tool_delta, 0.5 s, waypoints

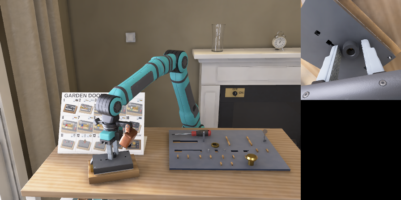R -175 605 1046, 0 100 0, 40 0 92, 35. Camera 681, -1 33 94, 100 3 0

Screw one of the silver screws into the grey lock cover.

R499501480500500500497
